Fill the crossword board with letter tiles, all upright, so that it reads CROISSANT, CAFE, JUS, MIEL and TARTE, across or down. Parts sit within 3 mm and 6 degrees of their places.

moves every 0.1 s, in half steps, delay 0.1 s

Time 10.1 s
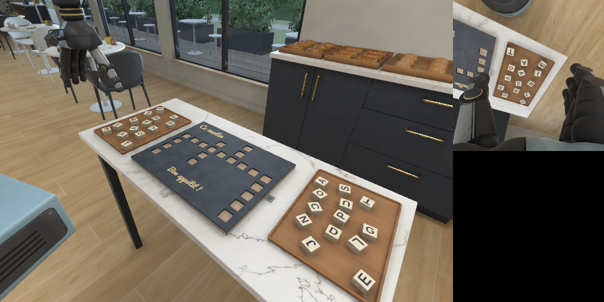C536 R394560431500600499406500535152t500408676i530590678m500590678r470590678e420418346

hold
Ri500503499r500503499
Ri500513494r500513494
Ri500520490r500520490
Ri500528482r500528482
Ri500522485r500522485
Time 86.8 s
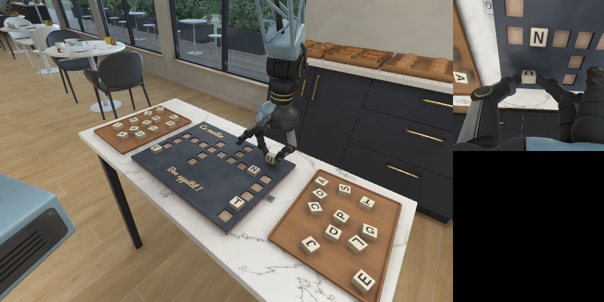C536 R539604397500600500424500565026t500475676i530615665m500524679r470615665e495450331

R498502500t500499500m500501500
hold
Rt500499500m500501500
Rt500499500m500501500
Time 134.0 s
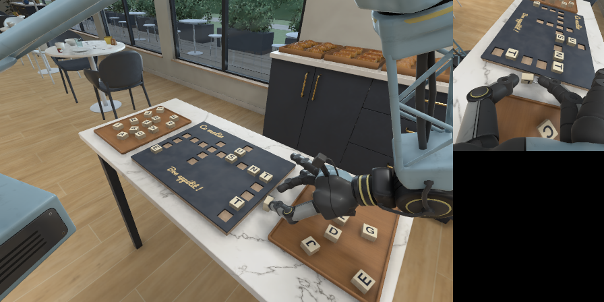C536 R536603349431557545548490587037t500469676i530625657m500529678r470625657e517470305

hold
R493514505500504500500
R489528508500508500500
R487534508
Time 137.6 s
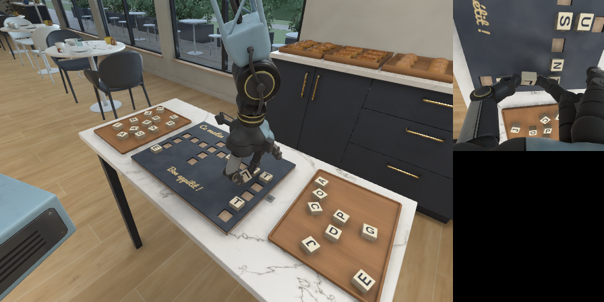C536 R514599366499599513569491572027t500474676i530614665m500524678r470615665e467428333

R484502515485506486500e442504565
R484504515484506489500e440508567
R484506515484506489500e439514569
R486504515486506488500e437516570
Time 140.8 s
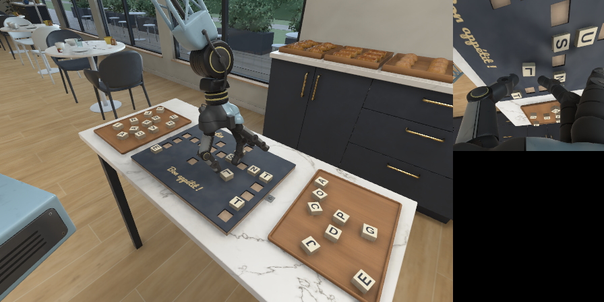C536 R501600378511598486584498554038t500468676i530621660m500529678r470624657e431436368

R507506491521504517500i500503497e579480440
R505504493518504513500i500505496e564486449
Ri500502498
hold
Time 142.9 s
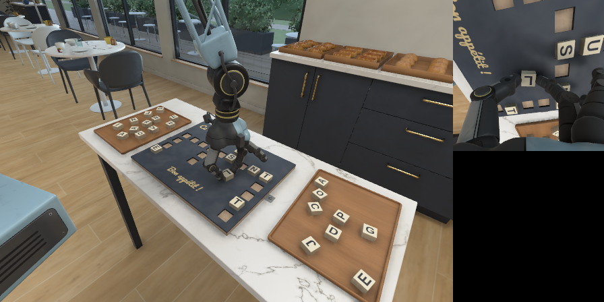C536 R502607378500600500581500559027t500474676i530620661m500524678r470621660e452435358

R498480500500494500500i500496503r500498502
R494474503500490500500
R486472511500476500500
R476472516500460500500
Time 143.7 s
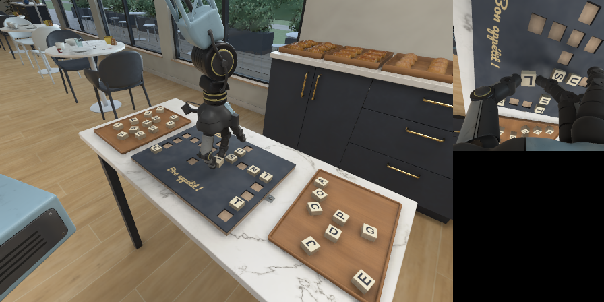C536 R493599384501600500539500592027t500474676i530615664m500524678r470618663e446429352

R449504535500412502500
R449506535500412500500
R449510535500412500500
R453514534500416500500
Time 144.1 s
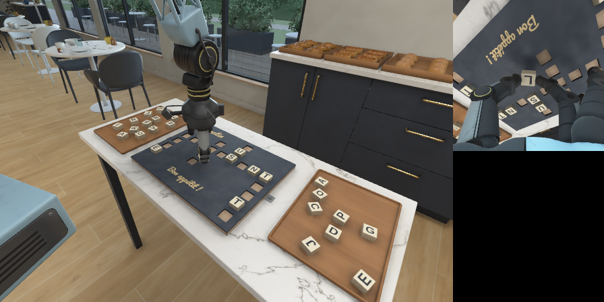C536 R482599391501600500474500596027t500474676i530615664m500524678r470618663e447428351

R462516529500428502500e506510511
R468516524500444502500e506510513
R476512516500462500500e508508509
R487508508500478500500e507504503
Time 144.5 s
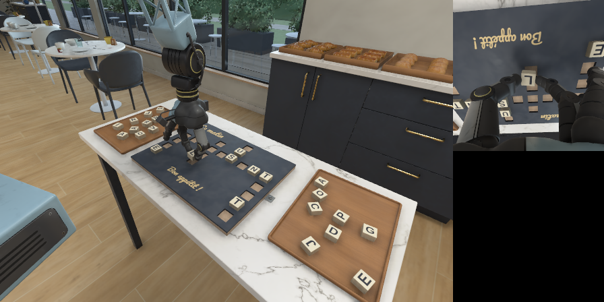C536 R474603397500600500431500572027t500474676i530615664m500524678r470618663e448429353

R494504503500490500500
hold
hold
hold
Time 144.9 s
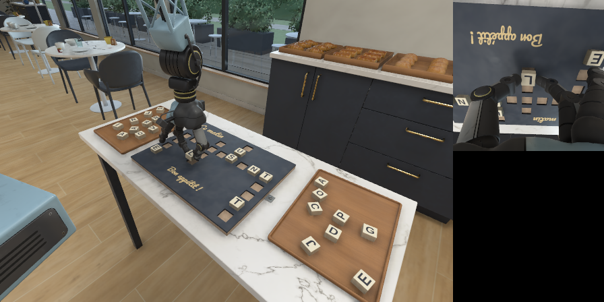C536 R473604397500600500426501567027t500474676i530615664m500524678r470618663e448430354

R500508500502498502500
R500518500500496500500t500502499m500497499
R502522498t500501500m500499500
R500518500t500499500m500501500r500501500
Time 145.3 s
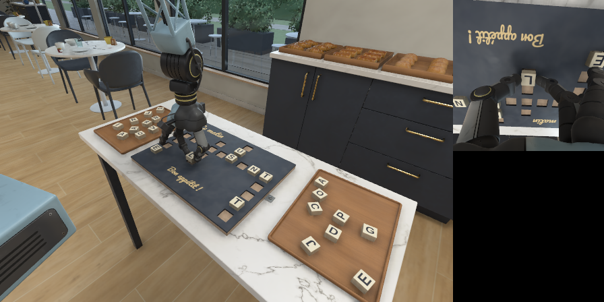C536 R473606397500600500425500566027t500474676i530615664m500524678r470618663e450431354

R500510500
R500506500t500499500m500501500
Rt500499500m500502500
Rt500497500m500504500
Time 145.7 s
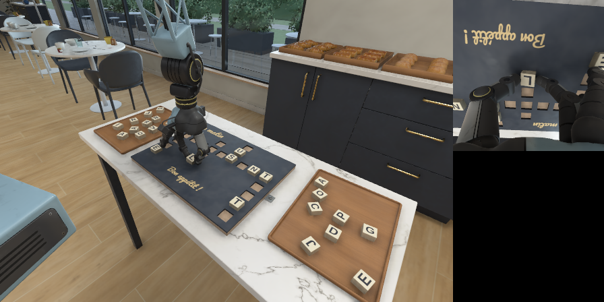C536 R473608397500600500425501566029t500472676i530615664m500525678r470618663e451433356

Rt500495500i500503498m500505500r500502499
Ri500506495r500504497
Rt500495499i500507494r500504496
Ri500506495r500504497
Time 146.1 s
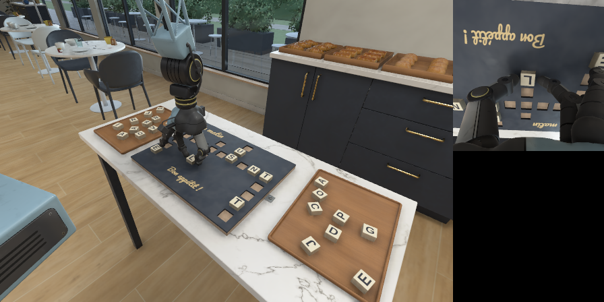C536 R473608397500600500425501566037t500468676i530619662m500529678r470620661e450433356

Rt500499499r500504496
Rt500501500m500501500
Rt500502500i500501499
hold
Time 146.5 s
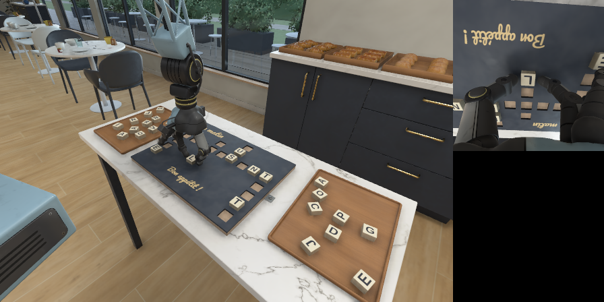C536 R473608397500600500425500566039t500467676i530624658m500529678r470624658e451433356

hold
R500494500m500501500
R500488500
R497480505
R490476510
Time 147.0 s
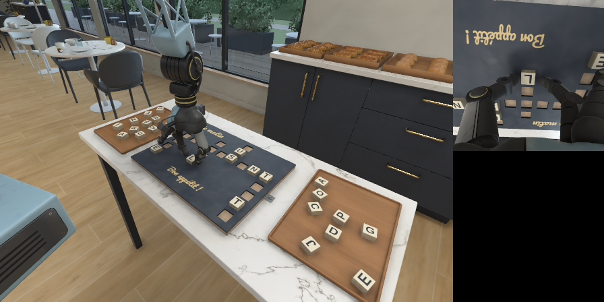C536 R473607397500600500425500566039t500468676i530624657m500530678r470625657e450432356

R474472525500502500500m500499500
R458474540500504500500
R439478561500506500500
R425486574500506500500
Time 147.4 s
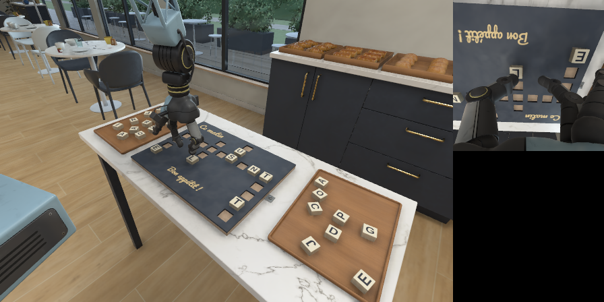C536 R466601404500600500426500567038t500468676i530624657m500529678r470625657e445430355

R415492583500506500500
R409498586500508502500
R408500589502508502500
R408500589502508500500e435522546
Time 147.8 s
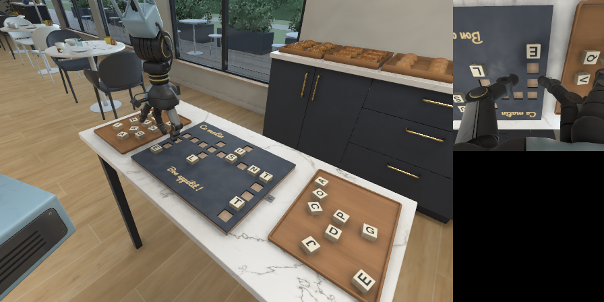C536 R448600421500600500430500571038t500468676i530624657m500529678r470625657e433431362

R408500589500508500500e432524544
R408500591500508500500e438528543
R409504588502508500500e442532540
R409506588502508502500e444536540
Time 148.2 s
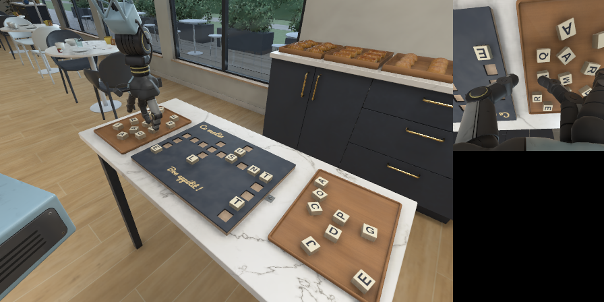C536 R428600440500600499435501576038t500468676i530625657m500529678r470625657e419437372

R411510586502508502500
R417514583502506500500
R427514571502506500500
R441514557
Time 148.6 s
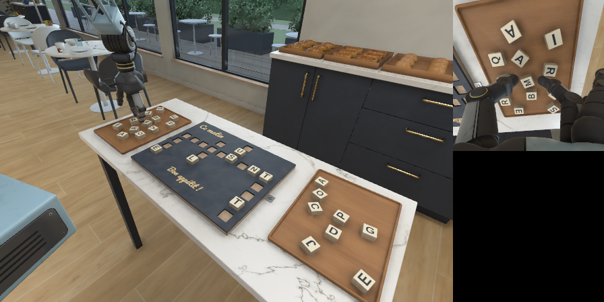C536 R412602456500600500438501579038t500468676i530625657m500529678r470625657e406445381

R462510537502504502500
R477508522
hold
hold
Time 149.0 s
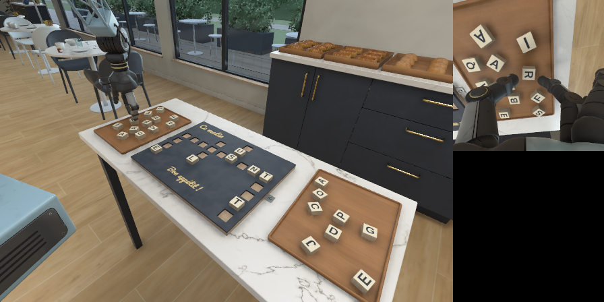C536 R402604466500600500441500581038t500468676i530625657m500529678r470625657e401451385

R500500500500500500500
hold
R500500500
R502500498
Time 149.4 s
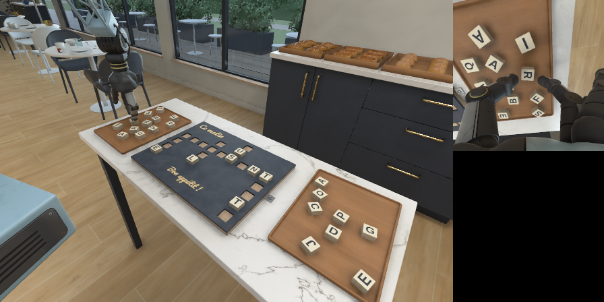C536 R401604466500600500441500581038t500468676i530625657m500529678r470625657e401452386

R502510498
R500522500
R500528500500498500500
R500522500t500501500m500498500
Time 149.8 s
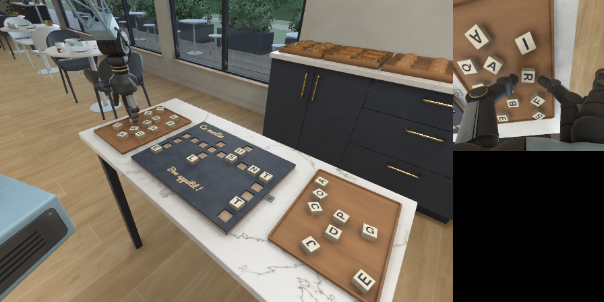C536 R402608466500600500441500581038t500468676i530625657m500529678r470625657e401453387

R500514498t500504500m500495500
R500508500
R500504500t500504500m500495500
Rt500504500m500495500
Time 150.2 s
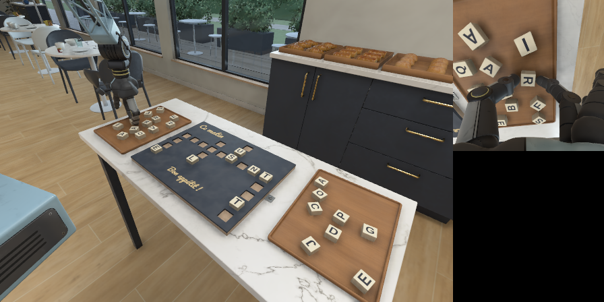C536 R402610466500600500440500580032t500470675i530625657m500526678r470625657e401455388

Rt500504500m500495500
Rt500499500m500499500
R500498500t500501500i500497503m500497499r500497503
R500492500i500494505r500495505
R502484500t500503500i500493506m500496499r500494505
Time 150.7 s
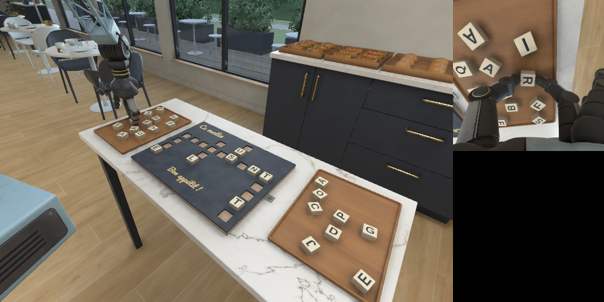C536 R402610466500600500440500580028t500472676i530624658m500523678r470624658e401455388

R506474497500504500500t500503499r500495504
R515466491500510500500i500495503r500498502
R533462480500520500500i500497502r500496503
R558462470500530500500i500498502
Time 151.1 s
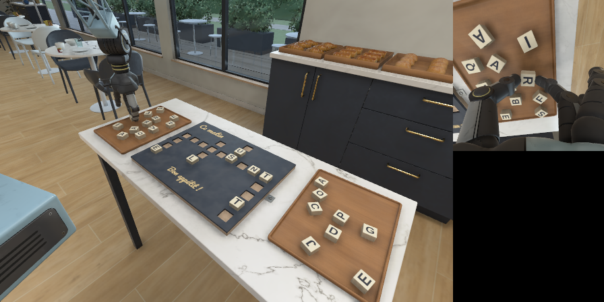C536 R404604464500600500444500583027t500473676i530616664m500523678r470619662e401452386

R584470457500544500500i500499501r500498501
R603480448500556500500r500499501
R616490440498564500500i500499500e529474479
R621496437498568500500e532480482
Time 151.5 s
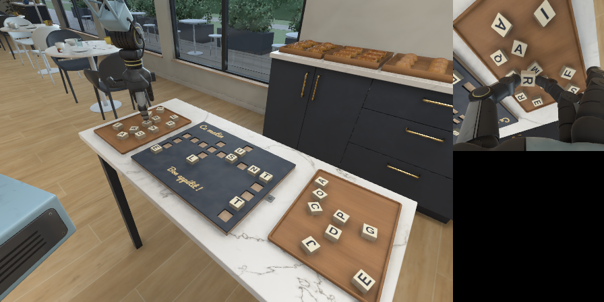C536 R422599455500600501477500597027t500473676i530614665m500523678r470616664e406444380

R625502434500568500500e536486486
R625506434500568500500r500501499
R621510437500568500500
R616514440500564500500
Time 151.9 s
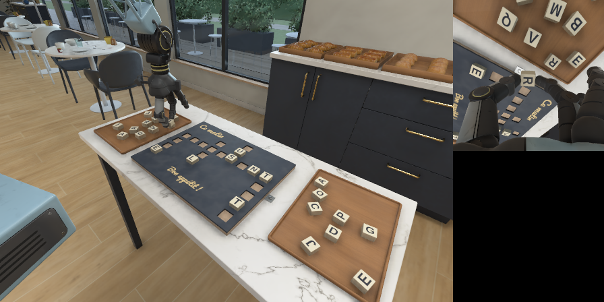C536 R449600442500600500528500596027t500473676i530615665m500523678r470615665e414441376

R599516447500554500500i500500501r500499500
R580514458500544498500
R552512473498530498500
R532508482498518498500i500502499
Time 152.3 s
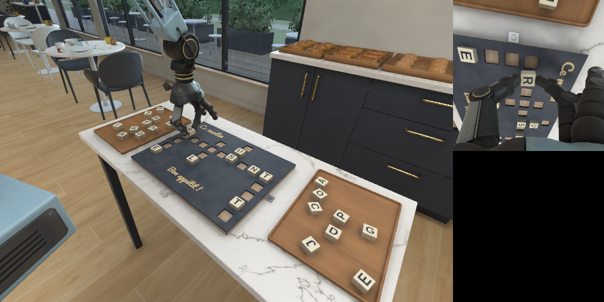C536 R468603431500600500562500579027t500473676i530616665m500523678r470614665e423442376

R515504491500508500500
hold
hold
hold
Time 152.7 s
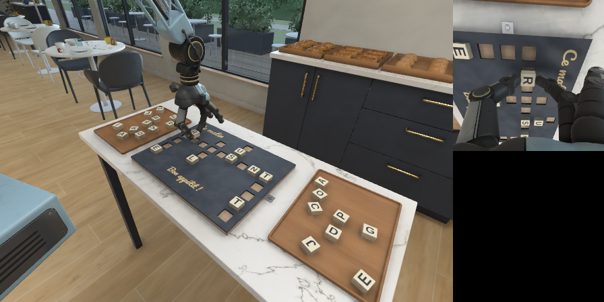C536 R471604430500600500566500575027t500473676i530616664m500523678r470614665e425443377

R498510500
R500520500m500497499
R500522500t500501500i500501499m500499500
R500518500t500499500i500501500m500501500
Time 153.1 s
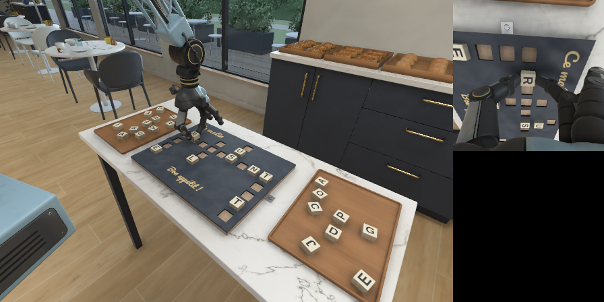C536 R471606430500600500566500575027t500473676i530616664m500523678r470614665e426444378

R500512500
R500508500t500498500i500501499m500501500
Rm500501500
Rt500496500i500499501m500504500
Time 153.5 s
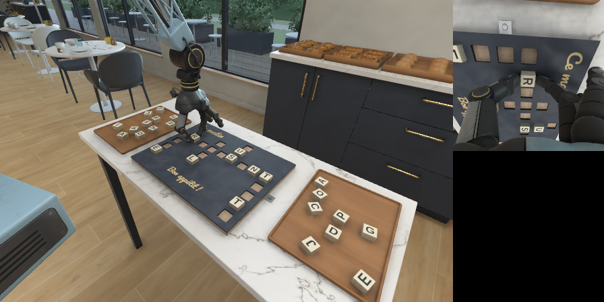C536 R471608430500600500566500575029t500472676i530616664m500524678r470614665e427446379

Rt500495500i500499501m500505500
Rt500494500m500506500
R500500500t500495500i500501500m500505500
R500496500t500496500m500504500
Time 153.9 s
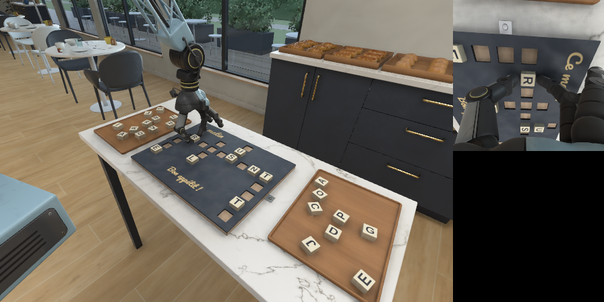C536 R471608430500600500566500575037t500467675i530616665m500528678r470614665e427446379

R500488500
R494480503500504500500t500502500i500508493m500501500r500510492
R487474508500510500500t500502500i500507493m500496499r500508494
R467472520500522500500t500501500i500508493m500499500r500509493
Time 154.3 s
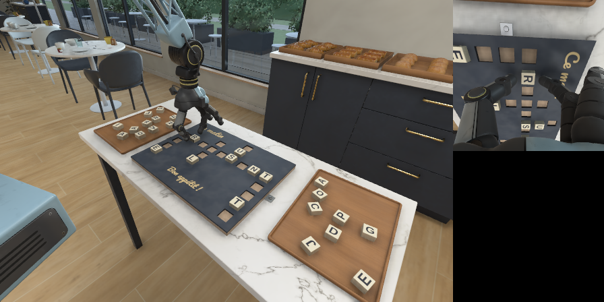C536 R470606430500600500567500574042t500465675i530618663m500531678r470619662e426444378

R446472531500536500500e430494506
R424478543500552500500t500502500i500504497m500498500r500499501
R406486554500564500500t500501500i500504496m500501500r500501500
R399494560500570498500i500503497m500498500
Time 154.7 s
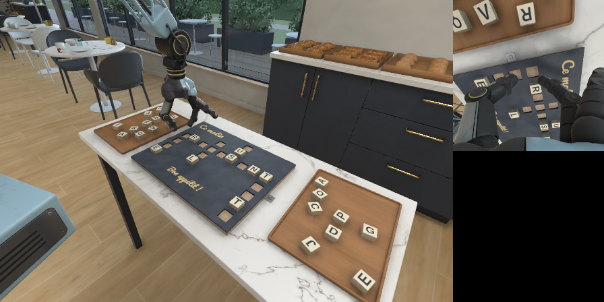C536 R457600438499600500587500550039t500467675i530622659m500529678r470624658e413443379

R397502560500572500500t500501500m500501500
R396508558502572500500
R398512558502572500500
R402512557502566500500
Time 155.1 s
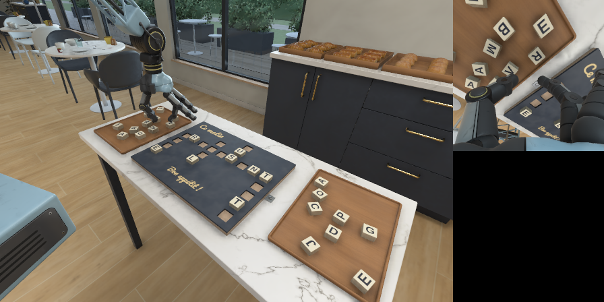C536 R436601450500600500600500498038t500468675i530624657m500529678r470624658e391449383

R415514549500558500500
R437514537500546502500
R459510523502530502500e460526505
R478506514502516500500e476516502
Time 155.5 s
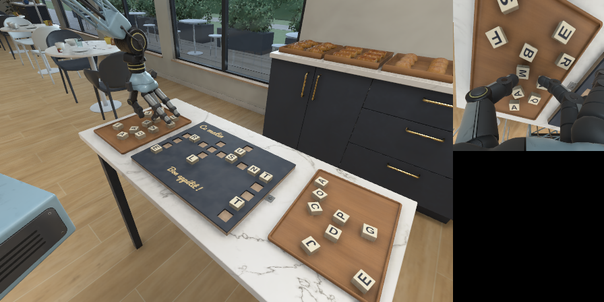C536 R419604459500600499591500459038t500468675i530624657m500529678r470624658e374458385

R490504504e490506500
hold
hold
R500498500
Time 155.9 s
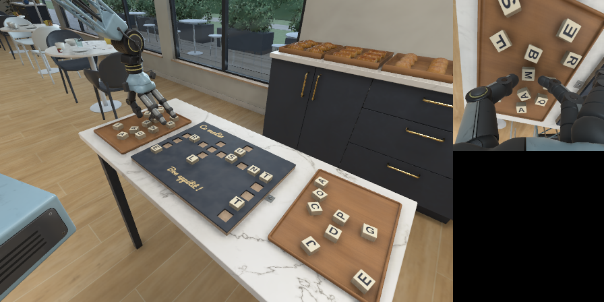C536 R417605460500600500589500455038t500468675i530624657m500530678r470624658e371460386

hold
R500500500
R502510500
R502522500500502500500
R502526500
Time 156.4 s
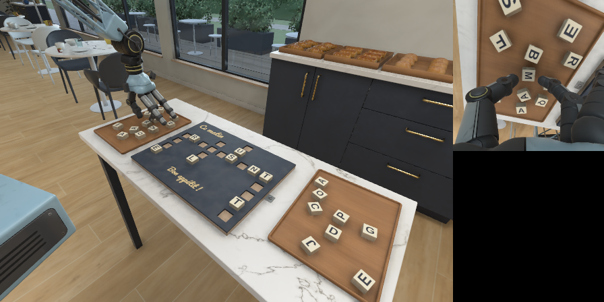C536 R417606460500600500590500455038t500468675i530624657m500530678r470624658e371460386

R502522500m500499500
R502516498t500504500m500495500
R500510500
Rm500495500
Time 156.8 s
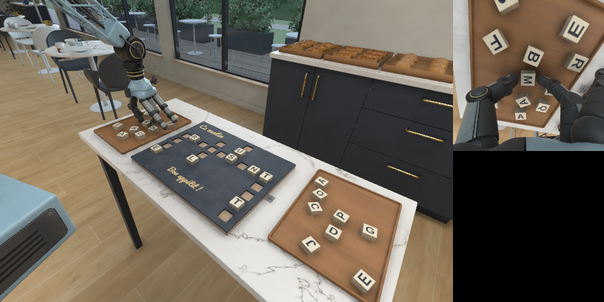C536 R417610460500600500589500455035t500469675i530624657m500527678r470624658e372463388

R500500500t500504500m500495500
Rt500504500m500495500
Rm500495500
Rt500501500i500499501m500497499r500500499
R500494500i500495504r500498502
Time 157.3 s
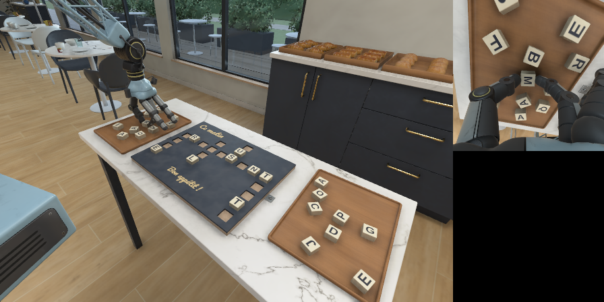C536 R417610460500600500589500455027t500473676i530624657m500523679r470624658e372463388

R500486500i500493506r500497502
R506474497500498500500i500493506r500499501
R513466494500494500500
R532462484500486500500i500496503r500501499
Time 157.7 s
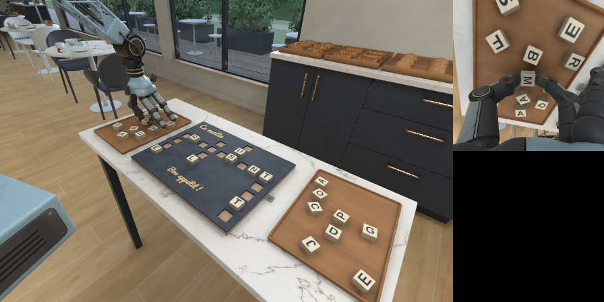C536 R418607460500600500590500456027t500472676i530618663m500523678r470618663e372462387

R553462475500476500500
R577470463498464500500
R596478453498454500500r500498501e572464492
R609490447498448500500e584466494
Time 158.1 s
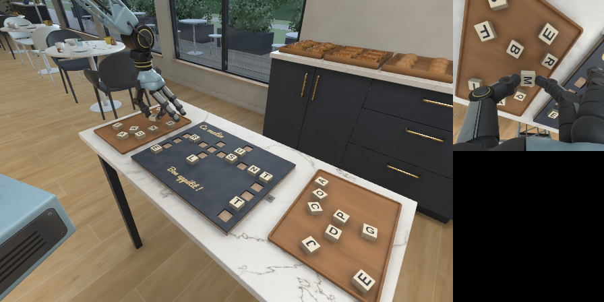C536 R431600454500600500597500476027t500472676i530614665m500523678r470619662e380454384

R614496444498446500500r500496503e594470494
R618498443498446500500e600474491
R618500443498444500500e601480487
R618502443500444500500e601484485
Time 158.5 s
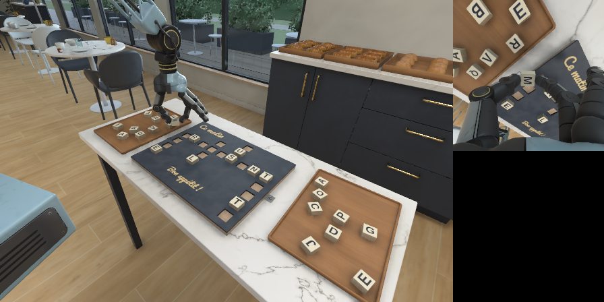C536 R455599443500600500599500516027t500472676i530614665m500523678r470615665e400447382

R616506442500446500500e601488483
R614508444500446500500e601492483
R611512447498446500500
R596516455498454500500
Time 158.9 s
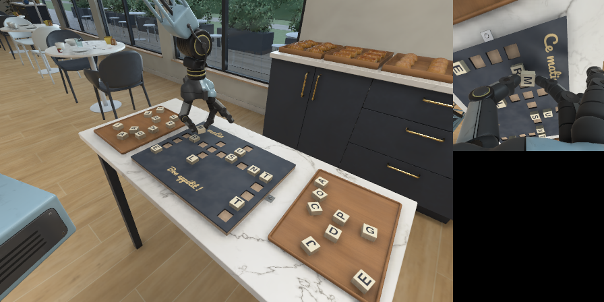C536 R480600431500600500584500554027t500472676i530614665m500523678r470615665e422444379

R577516463500464500500
R552512473500476498500
R532508482500486498500
R513504494500492500500
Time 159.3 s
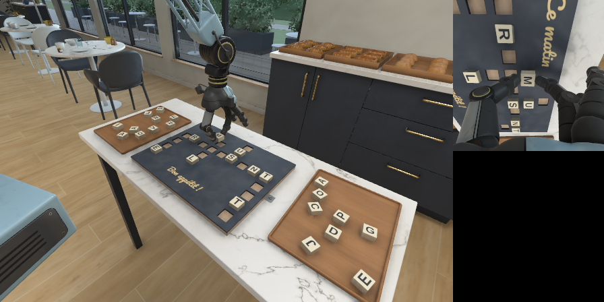C536 R495603424500600500568500573027t500472676i530614665m500523678r470615665e438445376

hold
hold
hold
R500510500
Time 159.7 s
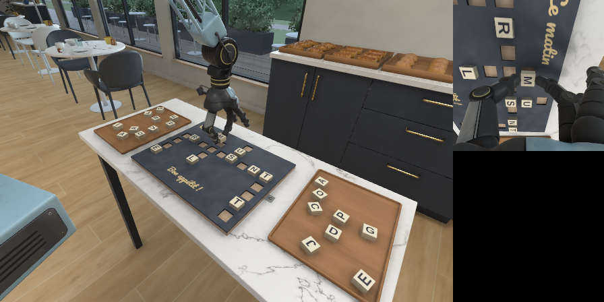C536 R496604423500600500566500575027t500472676i530614665m500523678r470615665e440446376

R500518500502498500500m500499499
R500522502t500501500m500499500
R500518500t500499500m500501500
R500514500
